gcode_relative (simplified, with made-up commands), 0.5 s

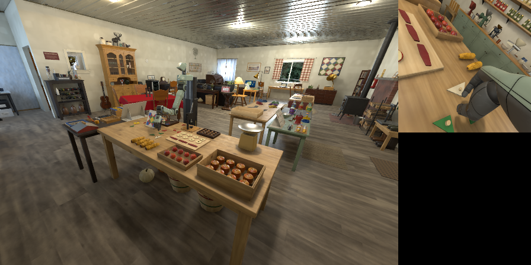R 741 212 81, -1 -1 -100, 88 47 -1, 9, tips 19 36 149, 21 77 150, 8 52 89, -13 48 79. Base. Camera 1854 1596 756, -76 -53 -38, -59 81 3

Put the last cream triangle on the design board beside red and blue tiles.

G91 G1 X57.0 Y30.3 Z-24.4 A0.1 B0.0 C-2.5 S9.3
